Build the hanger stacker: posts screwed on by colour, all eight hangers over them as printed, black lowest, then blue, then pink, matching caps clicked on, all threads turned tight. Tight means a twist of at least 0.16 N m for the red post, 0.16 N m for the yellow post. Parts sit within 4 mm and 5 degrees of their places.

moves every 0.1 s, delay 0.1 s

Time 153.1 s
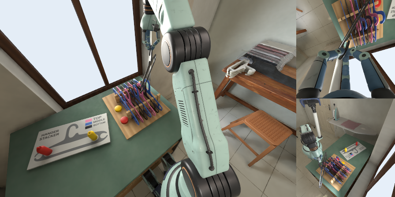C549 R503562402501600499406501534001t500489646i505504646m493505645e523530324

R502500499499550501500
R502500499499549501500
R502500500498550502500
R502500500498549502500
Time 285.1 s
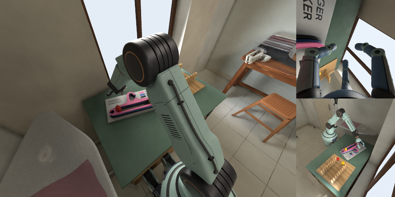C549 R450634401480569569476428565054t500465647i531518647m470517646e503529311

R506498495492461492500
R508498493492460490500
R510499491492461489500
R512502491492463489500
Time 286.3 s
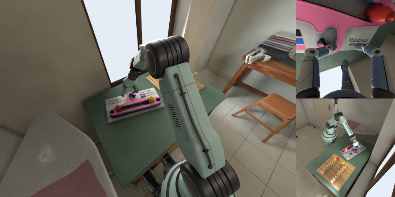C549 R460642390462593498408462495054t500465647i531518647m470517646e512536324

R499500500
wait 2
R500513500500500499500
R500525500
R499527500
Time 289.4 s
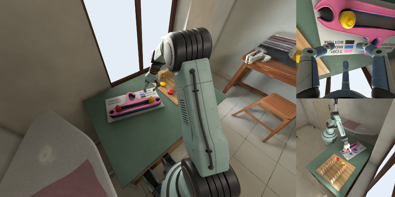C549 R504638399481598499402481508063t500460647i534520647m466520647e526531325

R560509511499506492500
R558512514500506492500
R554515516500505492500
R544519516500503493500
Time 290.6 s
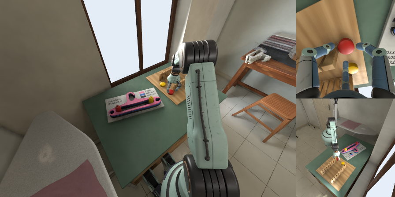C549 R548651411500600500402500521063t500460647i534520647m466520647e540542337

R499513498
R499518498
R500517499
R500511500
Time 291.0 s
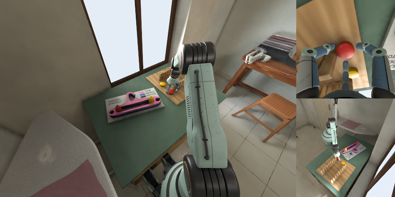C549 R547657410500600500402500521063t500460647i534520647m466520647e540544338

hold
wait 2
Rt500505500i495497500m504497500
hold
Rt500505500i495497500m504497500
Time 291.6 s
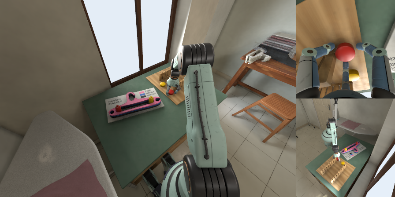C549 R547659410500600500402500521062t500461647i533519647m466520647e540545339

Rt500505500i495497500m504498500
Rt500505500i495497500m504498500
Rt500505500i495497500m504498500
Rt500501500i499500499m504498500
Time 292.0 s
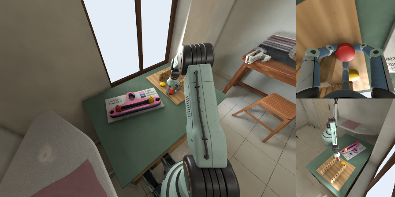C549 R547659410500600500402500521049t500468647i528516647m471516647e540545339

Rt500504499i494496498m505497499
Rt500513495i483490493m515491494
Rt500521492i473484487m524486488
Rt500523490i471483484m526485486
R500499500t500522491
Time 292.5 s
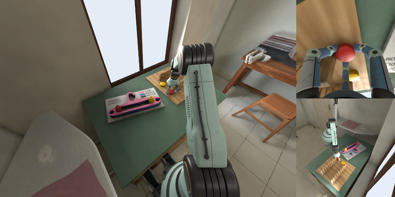C549 R547659410500600500402500521044t500470646i526515647m474515646e540545339

R500497500t500521491i472484485
R500493499i473484485
R496487497499498499500
R490479492499494499500
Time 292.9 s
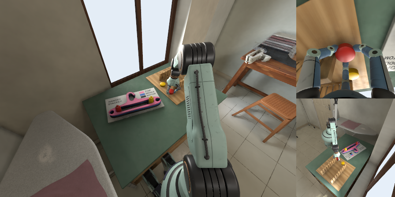C549 R547657410500600500402500521043t500471646i525515646m474515646e540544339

R481472487498489500500
R471468482497484500500
R461468480497479499500
R453471479497474499500
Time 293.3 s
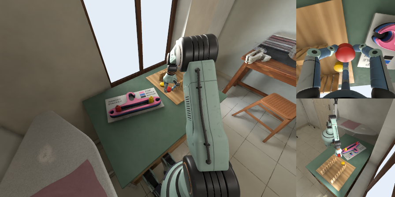C549 R537644404501600497400501501043t500471646i525515646m474515646e536537332

R448475480497472500500
R446478479498471500500
R446482479499471501500
R445484478499470501500
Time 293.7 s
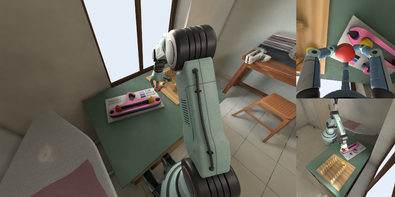C549 R514633395504600495409501459043t500471646i525515646m474515646e526529323

R446487477499470501500
R445490474499470501500
R446492473499470502500
R445493472499470502500
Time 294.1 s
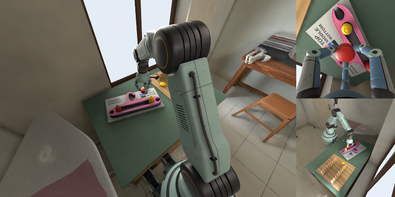C549 R490628384505600496436500423043t500471646i525515646m474515646e518525316

R446494472499470502500
R447496471500470502500
R448500470500470503500
R451505471500471503500
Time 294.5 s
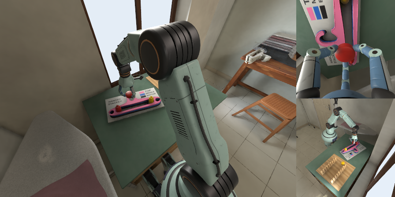C549 R467626371504600498478498403043t500471646i525515646m474515646e510524309

R458509475501475502500
R468512480501481502500
R479513486500488502500
R490511493500494501500
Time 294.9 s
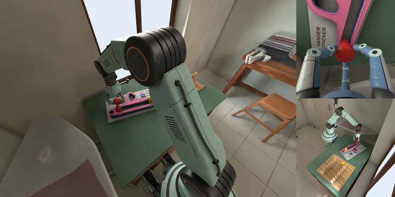C549 R450630361502600499512499401043t500471646i525515646m474515646e503525306

R496507498500498501500
hold
hold
hold
R501507501m527486486
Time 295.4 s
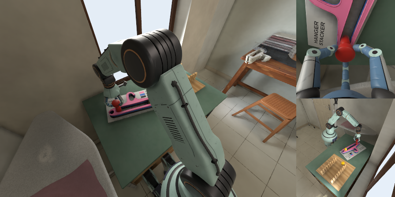C549 R448633360501600499515499401043t500471646i525515646m474515646e502527306

R502513502
R502512502
R501509501
R500508500
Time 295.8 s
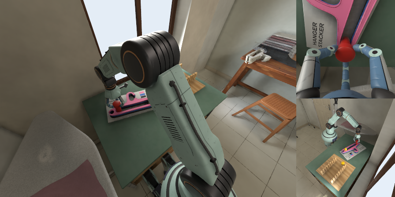C549 R449637360501600499515499401043t500471646i525515646m474515646e501528308

R500507500
R500505500
hold
hold
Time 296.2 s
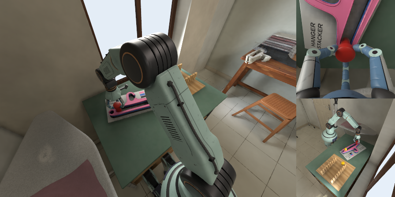C549 R449640360501600499515499401043t500471646i525515646m474515646e500529309

R501504500
R501508500
R500510500
R500513500500500500500
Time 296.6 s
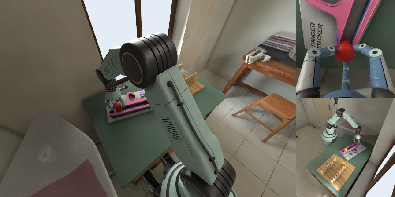C549 R449640361500600500515499401043t500471646i525515646m474515646e500529309

Rm525485487
hold
hold
R501504500
R501497500
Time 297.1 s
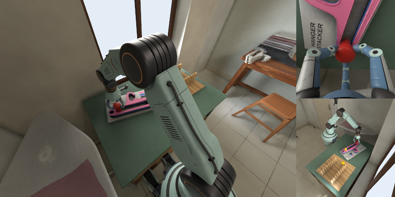C549 R448640361500600500515500401043t500472645i525515645m474516645e500529309

R500496500
hold
hold
R500499500t500511496i486492494m514492495
R501500500t500501500i499500500m501500500
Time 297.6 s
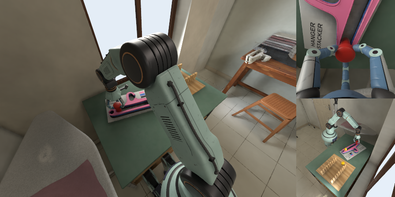C549 R449640360501600499515499401043t500471646i525515646m474515645e500529308

Rt500498500i502501500m498501500
Rt500496500i503502500m497502500
Rt500492500i507504500m494503500
R500500500t500492500i507504500m493504500
Rm496502500
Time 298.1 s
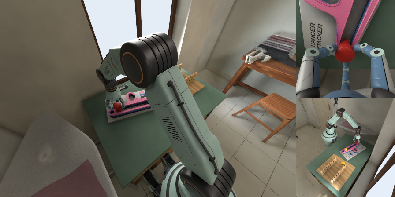C549 R449640360500600499515499401053t500466646i529517646m470518646e500529309

hold
R500498500m500500501
R500495500t500500501
R502489503500501500500
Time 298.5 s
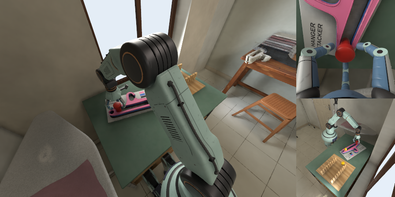C549 R449640360500600499515499401063t500460646i534520646m466520646e500529308

R506483507500502499500
R514480516499504499500
R522480525498507499500
R531485534498509498500
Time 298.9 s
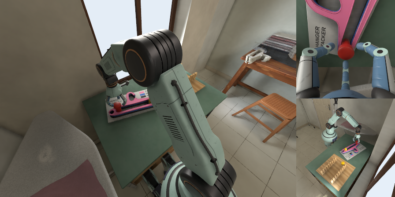C549 R452633364501600499512499401063t500460647i534520646m466520647e503527308

R538492539497511497500
R541500542497512497500
R543504544498512497500
R545507544499512498500
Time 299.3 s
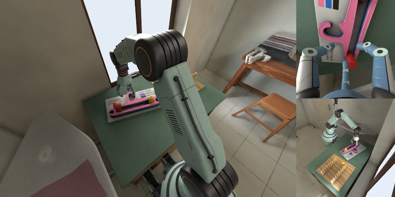C549 R467629380504600494496495400063t500461647i534520646m466520647e508530316

R545508543499512499500
R545509541500512499500
R546510541501512499500
R546511540501511499500
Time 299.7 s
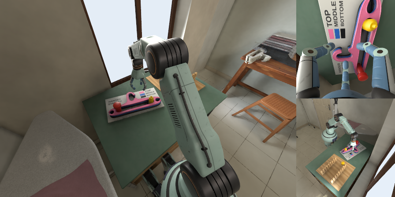C549 R487632399504600492477493403063t500461647i534520646m466520647e514539328

R547511539501511500500
R547512538502511500500
R548513538503511500500
R546516536504511501500
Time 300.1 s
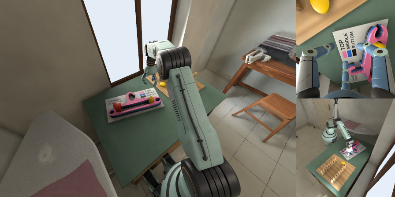C549 R508637417503600492461494408063t500461647i534520646m466520647e523550339

R545519533505511501500
R538521527505509501500
R530522521504507501500
R520518514503504500500
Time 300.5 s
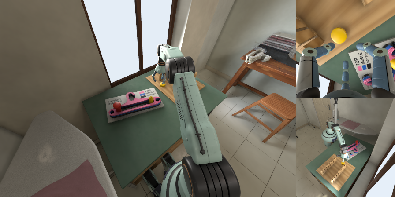C549 R527645431501600497447498415063t500461647i534520646m466520647e532563347

R511513507502502500500
R504508502
hold
hold
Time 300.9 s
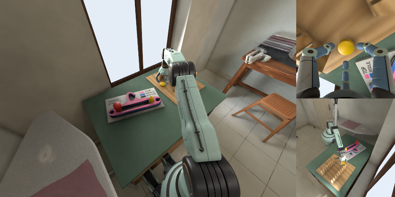C549 R533651435500600500443500418063t500461647i534520646m466520647e536568350

hold
R500506500
R500513500
R499517500
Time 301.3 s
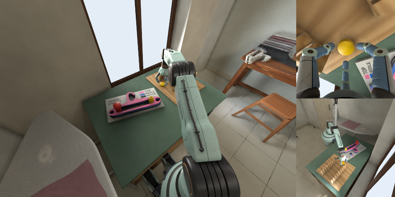C549 R533652435500600500443500418063t500461647i534520646m466520647e536569350

R499517500
R500511500
hold
hold
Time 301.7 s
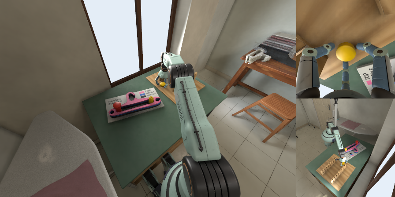C549 R533659435500600500443500418063t500461647i534520646m466520647e536572351

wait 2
Rt500506500i496498501m505497500
hold
Rt500506500m505497500
Rt500506500i495497500m505497500
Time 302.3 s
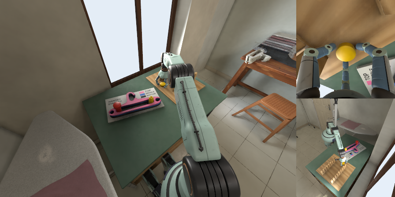C549 R533659435500600500443500418056t500465647i532519647m469518647e536571351

Rt500506500i495497500m505497500
Rt500506500i495497500m505497500
Rt500502499i498498499m502499499
Rt500509496i488493495m512493495
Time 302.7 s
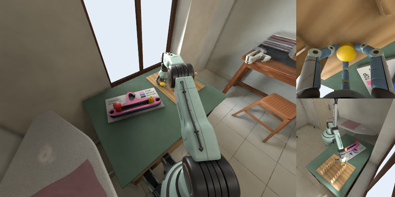C549 R533659435500600500443500418047t500471647i528517647m473516647e536571351

Rt500517493i478487490m522487490
Rt500523490i472484485m527484485
Ri473484486m526485486
R500499500t500521491
R500497499
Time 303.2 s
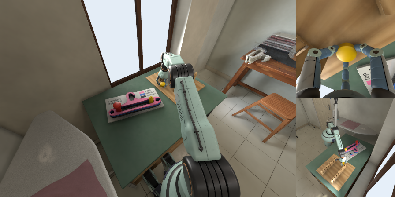C549 R533659435500600500443500418043t500472646i527516646m475514646e536571351

R499493499
R497487495499499500500
R493480489498498500500
R487474480498497499500
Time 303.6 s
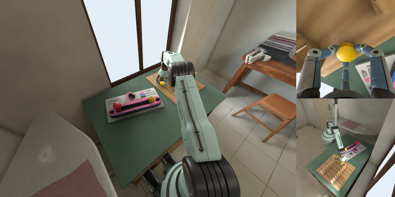C549 R532655433500600499444499417043t500472646i527516646m475514646e535569350

R481470469498495499500
R476469459497493499500
R474471453497492499500
R474475450498492500500
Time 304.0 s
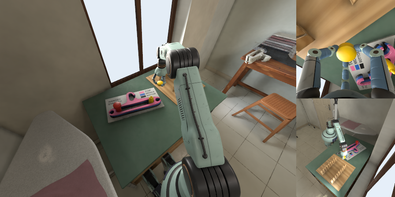C549 R523642418502600496451498413043t500472646i527516646m475514646e530550341

R474476448500491500500
R475480448500491501500
R476484448501492501500
R480492455501493501500
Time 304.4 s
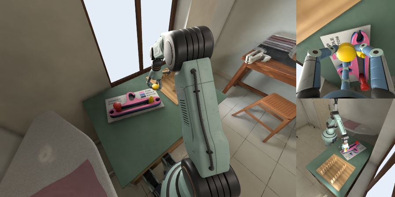C549 R512632396501600498463498407043t500472646i527516646m475514646e525530324

R484498464501494501500
R490504477500496501500
R495506488
R498505495
